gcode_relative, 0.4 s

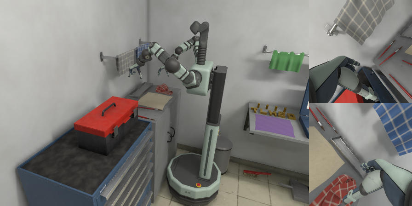R 428 -234 1091, 0 0 -100, 100 0 0, 81, tips 13 -10 103, 18 89 104, 3 90 105, -11 90 102. L 471 310 1236, 0 0 -100, -100 0 0, 59, tips 13 10 103, 13 -87 105, 5 -36 63, -9 -34 56. Base. Camera -168 1622 1734, 31 -84 -44, -94 -35 2

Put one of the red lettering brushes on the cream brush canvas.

T2 G91 G1 X-8.9 Y-3.4 Z-28.6 A0.0 B0.1 C10.3 S39.6
T2 M100 (thumb) 0.3 -14.5 -7.2
T2 M100 (index) -0.1 12.7 -9.1
